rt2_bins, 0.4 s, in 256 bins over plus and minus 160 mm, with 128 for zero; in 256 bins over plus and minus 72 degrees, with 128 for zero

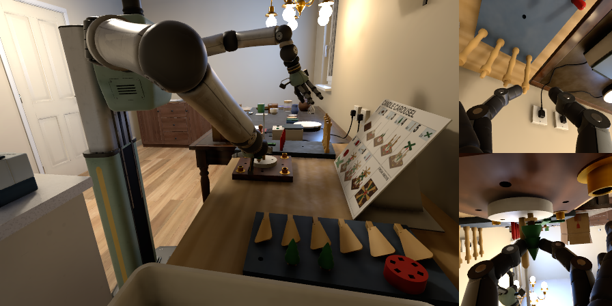R 460 -23 91, 18 88 -44, -98 20 1, 13, tips 0 -19 145, 23 91 138, 0 11 147, -23 91 138. L 716 273 241, 39 10 -92, -25 97 0, 34, tips 0 27 145, 23 -103 129, 0 -25 147, -23 -103 129. Base. Camera 389 -868 371, -4 95 -32, 100 3 -5

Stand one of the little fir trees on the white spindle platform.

0 128 128 126 128 128 128 255 128 128 128 128 128 128 128 128 128 128 128 128 128 128 128 128 128 128 184 128 128 128 128 128 128 128 128 128 128 128 128 128 128 128
